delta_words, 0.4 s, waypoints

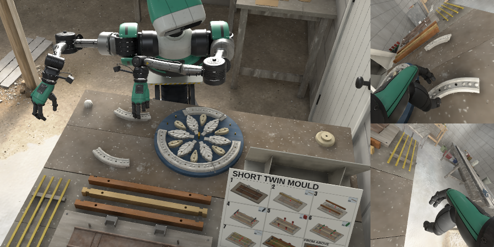R -553 1186 1151, 0 100 1, -59 1 -81, 46, tips 15 16 124, 24 77 125, 6 77 125, -9 40 66, -21 39 59. L -194 1261 1241, 0 100 0, 1 0 100, 46, tips 15 -16 124, 24 -77 126, 6 -78 126, -10 -40 66, -22 -39 60. Base. Camera 1309, 1 73 68, 100 -1 0

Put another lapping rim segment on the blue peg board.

R right 0 open 1t500500500m500500500r500500500l500500499 L down 29 close 9t500495500i500507500m500505500r500500500l500500500
